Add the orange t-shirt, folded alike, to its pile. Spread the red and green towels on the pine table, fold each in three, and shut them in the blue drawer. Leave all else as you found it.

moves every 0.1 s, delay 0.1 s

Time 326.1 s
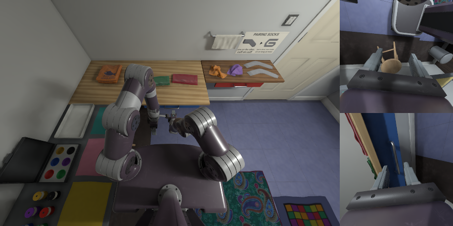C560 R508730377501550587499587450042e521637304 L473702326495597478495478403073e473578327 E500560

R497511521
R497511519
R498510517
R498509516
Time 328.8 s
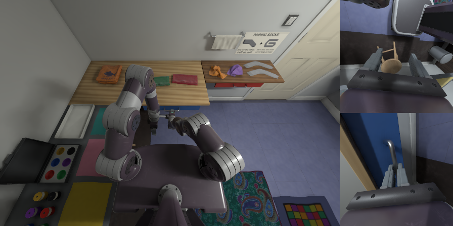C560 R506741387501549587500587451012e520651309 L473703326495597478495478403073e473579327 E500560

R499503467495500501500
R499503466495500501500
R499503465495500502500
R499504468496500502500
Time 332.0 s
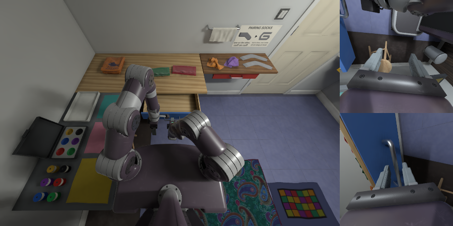C560 R507741363502557582501582443034e516642302 L473703326495597478495478403073e473579328 E500560

R500498493
R499495488500500500503
R500493487e493488500
R500491489499500500500
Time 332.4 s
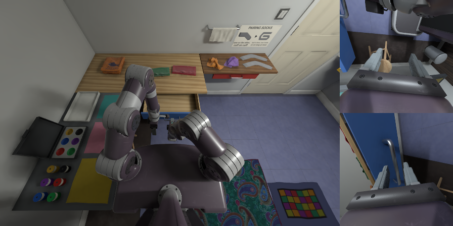C560 R506739360502557582501582443040e515640301 L473703326495597478495478403073e473579328 E500560

R500490491493500501500
R502489492488500501504
R503486493486500500500e507464504 Le500499498
R503484493485500500500
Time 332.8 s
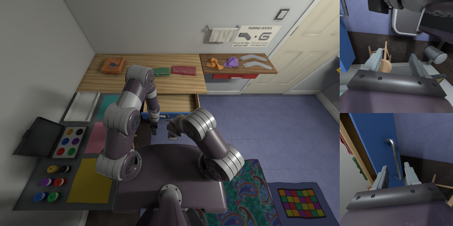C560 R507734356501566575500575434044e513630303 L473704326495597478495478403073e473580328 E500560

R504483493485500501500
R505482493485500501504
R507482493484501500500
R508481493484501499500
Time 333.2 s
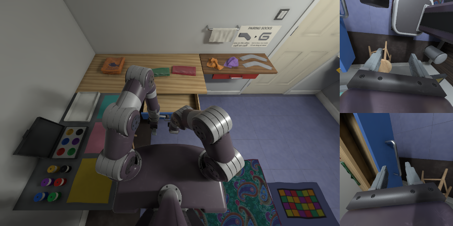C560 R509726353500581558499558419048e517615305 L473704326495597478495478403073e473580328 E500560

R510479493485500500500
R512478492485500500500
R514477492484500500500
R513479493485500500503
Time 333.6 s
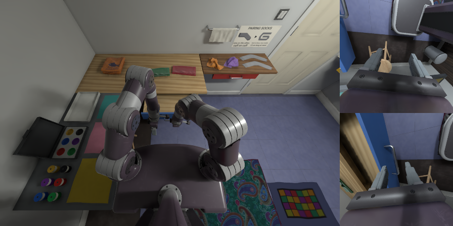C560 R513717350501593538499538407048e521599309 L473704326495597478495478403073e473580328 E500560

R508488496
R503497498497500500500
hold
hold
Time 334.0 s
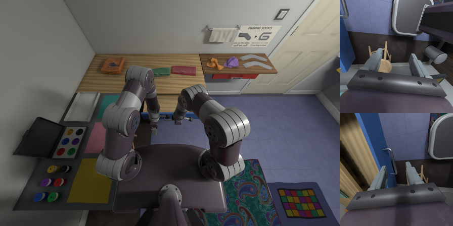C560 R516712348500596527499527404051e524590314 L473704326495597478495478403073e473580328 E500560

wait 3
R501500500
R503499502501500499500
R505498504501501498500
R507498505500502497500e501496503
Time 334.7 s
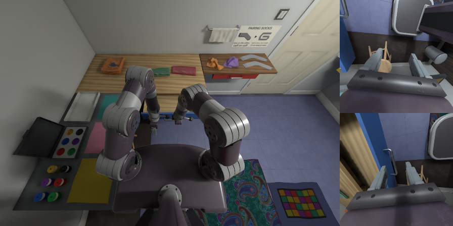C560 R516712349501596528499528404051e524590314 L473704326495597478495478403073e473580328 E500560

R510497505500502497500
R512495505499502496500e503495505
R514494506499503496500e502493508 Le500499500
R515495504498503495500e503494508 Le500500499
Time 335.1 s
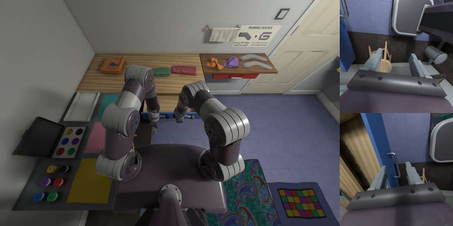C560 R520709352506596527498527404051e525588316 L473703326495597478495478403073e473579328 E500560

R515495502496503495500e503493507 Le500499498
R515495499495504496500e504493508 Le500499498
R514495497494504497500e505492508 Le500499498
R512495495492503498500
